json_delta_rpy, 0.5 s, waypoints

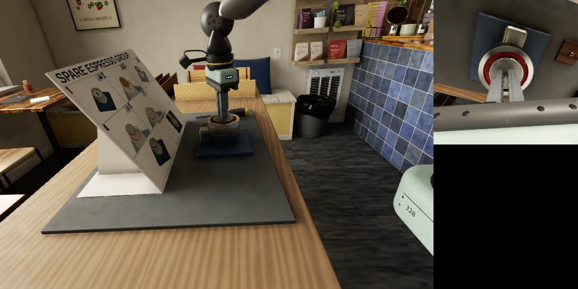R 468 -309 949, 0 0 -100, 40 -92 0, 7. Camera 438 290 1166, 8 -88 -46, -100 -5 -7

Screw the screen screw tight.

{"arm": {"position": {"x": 0.0, "y": -0.1, "z": 0.9}, "grip": 0.46}}
